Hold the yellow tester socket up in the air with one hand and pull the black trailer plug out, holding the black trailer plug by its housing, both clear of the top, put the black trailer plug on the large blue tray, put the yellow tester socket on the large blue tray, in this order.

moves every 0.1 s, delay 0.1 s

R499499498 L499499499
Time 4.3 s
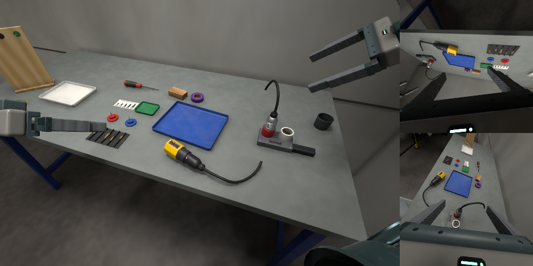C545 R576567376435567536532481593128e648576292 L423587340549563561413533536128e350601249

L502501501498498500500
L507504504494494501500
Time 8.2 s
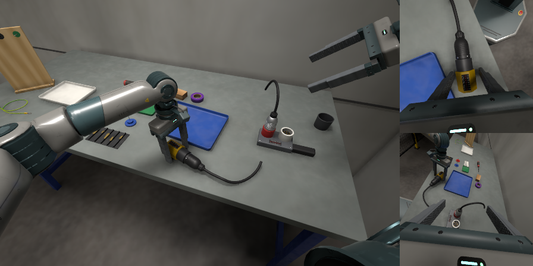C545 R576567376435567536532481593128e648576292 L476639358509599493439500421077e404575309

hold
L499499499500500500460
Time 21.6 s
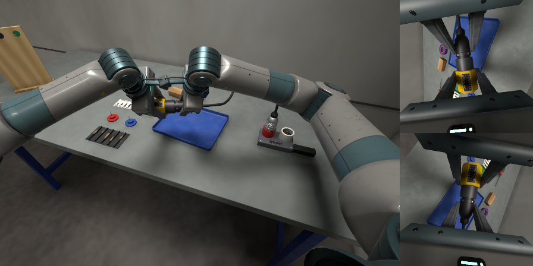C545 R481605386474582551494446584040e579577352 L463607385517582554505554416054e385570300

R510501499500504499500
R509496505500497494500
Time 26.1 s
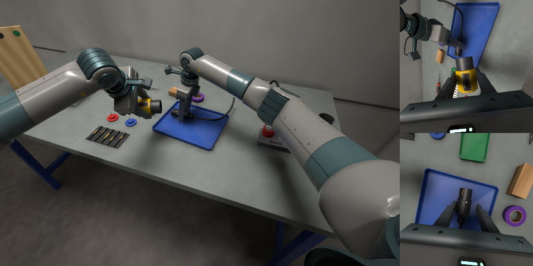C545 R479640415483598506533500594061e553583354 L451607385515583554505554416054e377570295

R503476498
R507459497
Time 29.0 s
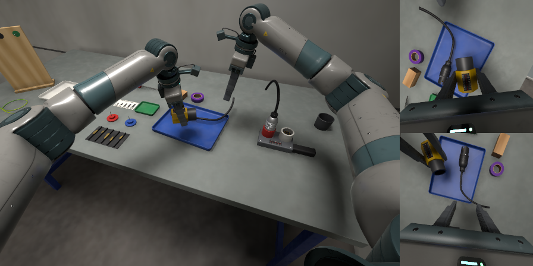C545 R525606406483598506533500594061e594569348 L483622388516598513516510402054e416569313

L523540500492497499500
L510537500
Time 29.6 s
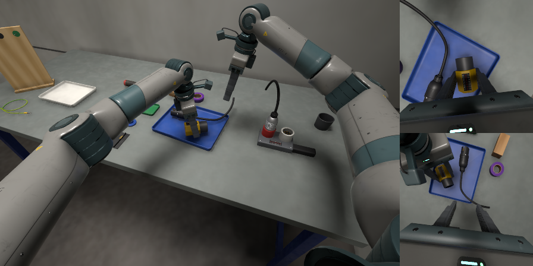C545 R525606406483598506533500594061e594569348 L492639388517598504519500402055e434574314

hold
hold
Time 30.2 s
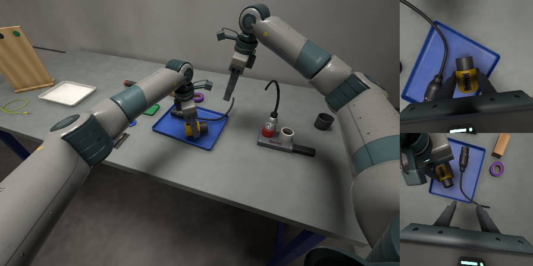C545 R525606406483598506533500594061e594569348 L492639389517599503519500402054e434574314

L499498498
hold
hold
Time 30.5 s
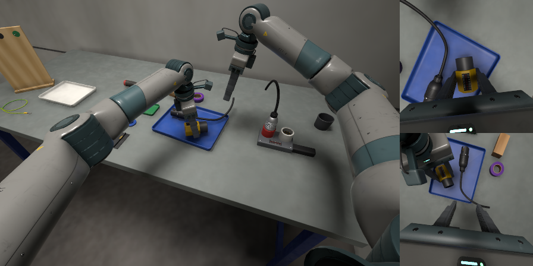C545 R525606406483598506533500594061e594569348 L492639389517599503519500402054e434574314

hold
L500498498500500500521
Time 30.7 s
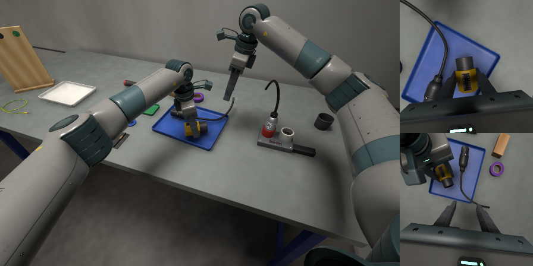C545 R524606406483598506533500594061e594569348 L492638388517598504519500402054e434574314

L500499498
hold
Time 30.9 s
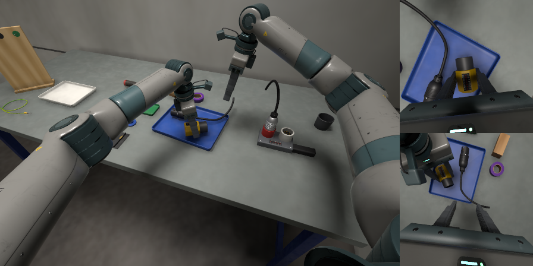C545 R524606406483598506533500594061e594569348 L492638388517598504519500402062e434574314

hold
hold
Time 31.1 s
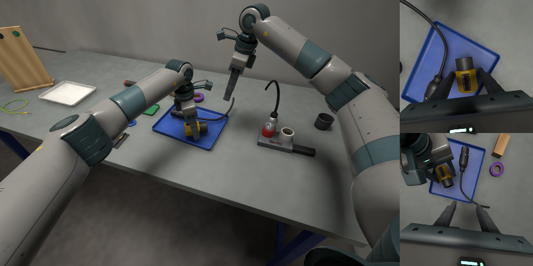C545 R524606406483598506533500594061e594569348 L492639388517599503519500402075e434574314

L499494499
L498486499
L496471498
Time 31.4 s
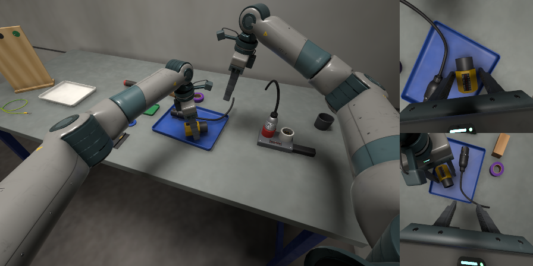C545 R525606406483598506533500594061e594569348 L492638388517599503519500402075e434574314

L494456496
L491446491
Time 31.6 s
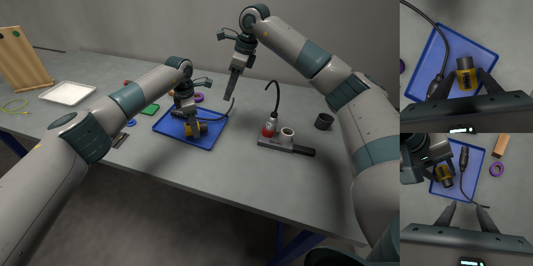C545 R524606406483598506533500594061e594569348 L491635388517599504519500402075e433572314

L486442485
L481448478
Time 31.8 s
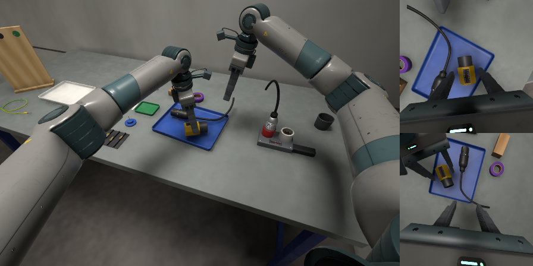C545 R525606406483598506533500594061e594569348 L490626388517598504519501402075e430568315

L479456474
L481467475
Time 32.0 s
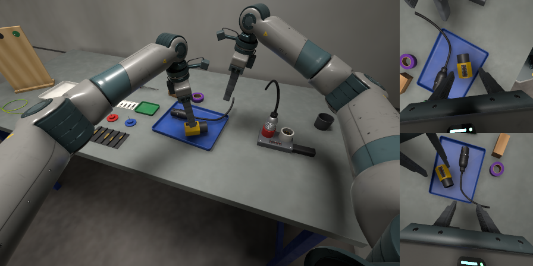C545 R524606406483598506533500594061e594569348 L487617385517598504519501402075e425564315

L486477480
L491486487
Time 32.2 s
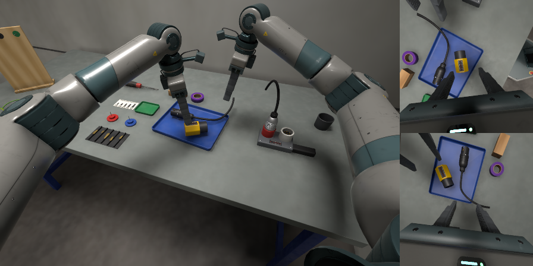C545 R525606406483598506533500594061e594569348 L484610381517598504519501402075e419562314

hold
L498497496
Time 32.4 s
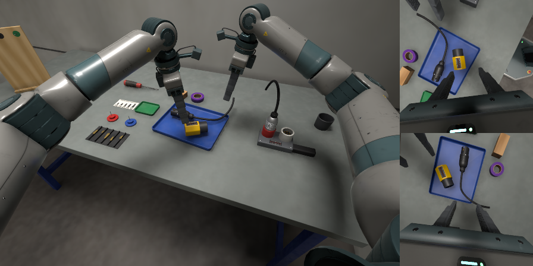C545 R525606406483598506533500594061e594569348 L482607378517598504519501402075e416561314

hold
L499499498
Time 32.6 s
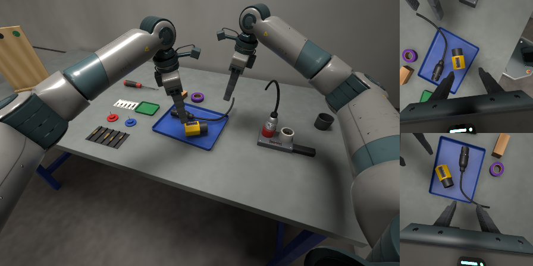C545 R525606406483598506533500594061e594569348 L482607378517598504519501402075e415561313

hold
hold
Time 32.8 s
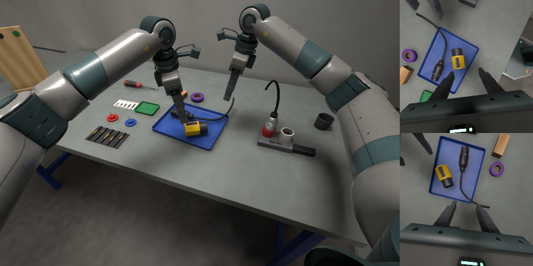C545 R525606406483598506533500594061e594569348 L482607378517598504519500402075e415561313

hold
hold
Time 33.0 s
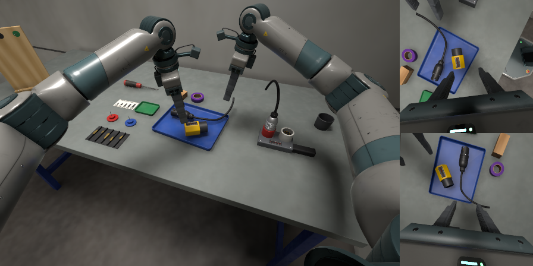C545 R525606406483598506533500594061e594569348 L482607378517598504519500402075e415561313

hold
hold
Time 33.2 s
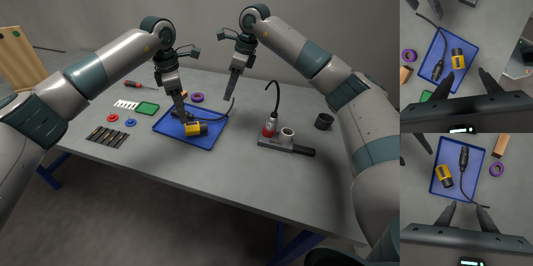C545 R525606406483598506533500594061e594569348 L482607378517599503519500402075e415561313

done
